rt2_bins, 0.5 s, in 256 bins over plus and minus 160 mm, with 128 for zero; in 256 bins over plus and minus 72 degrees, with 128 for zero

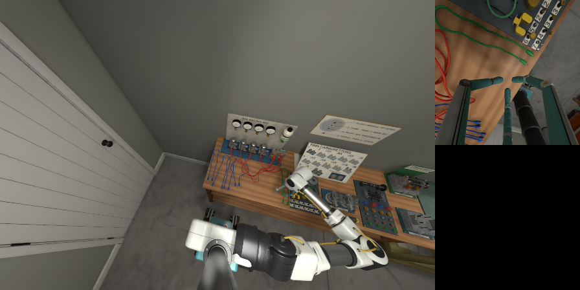R 391 -369 105, -11 5 -99, -99 6 11, 23, tips 0 -18 199, 16 9 199, -16 9 199. Base. Camera 39 6 1184, 49 13 -86, 25 -97 -1

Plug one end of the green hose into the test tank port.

0 108 94 115 132 131 163 221 128 128 128 128 128 128 128 128 128 128 128 128
